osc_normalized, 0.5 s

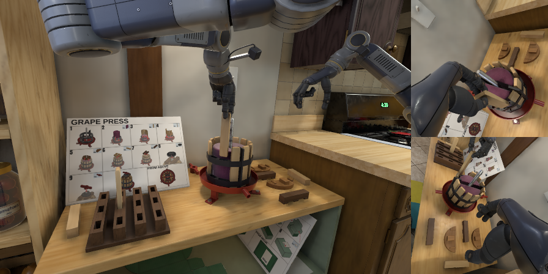R 387 -209 343, 0 0 -100, 50 87 0, 69, tips 15 4 124, 24 89 126, 6 88 125, -10 40 66, -21 39 59. L 433 113 309, 0 -1 -100, -74 67 -1, 7, tips 16 -35 124, 25 -56 126, 6 -58 125, -10 -43 56, -22 -42 51. Base. Camera -131 421 383, 90 -38 -23, -38 -92 4

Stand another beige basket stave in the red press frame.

[0.000, 0.000, 0.000, 0.000, 0.000, 0.000, -0.44, 0.000, 0.000, 0.000, 0.000, 0.000, 0.000, 0.000, 0.000, 0.000, 0.000, 0.000, 0.000, 0.000, 0.000, 0.000, 0.002, 0.001, -0.099, 0.000, 0.000, 0.000, 1.00, 0.000, 0.000, 0.000, 0.000, 0.000, 0.000, 0.000, 0.000, 0.000, 0.000, 0.000, 0.000, 0.000, 0.000, 0.000, 0.000, 0.000, 0.000]
